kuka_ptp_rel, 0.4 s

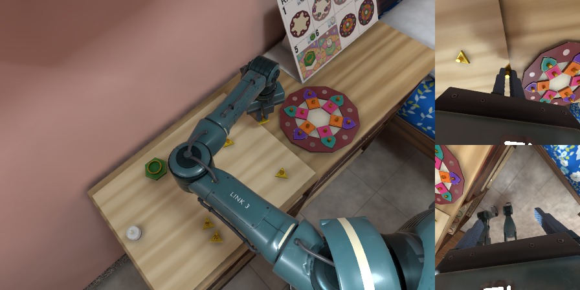R joints 105 52 -89 121 -75 97 -110, 371 -189 1053, 0 0 -100, 0 -100 0, 110. L joints 83 50 -89 89 86 -84 53, 508 279 903, 0 -1 -100, 24 -97 1, 11. Torso joints 391. Base. Camera 45 357 1668, 44 8 -89, -5 -99 -11

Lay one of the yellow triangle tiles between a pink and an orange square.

R: PTP_REL {A1 0.03, A2 0.00, A3 0.02, A4 0.08, A5 0.02, A6 0.00, A7 0.08}
L: PTP_REL {A1 0.47, A2 -13.78, A3 1.75, A4 -7.96, A5 -0.66, A6 -2.54, A7 13.15}
L: GRIP(7.7)
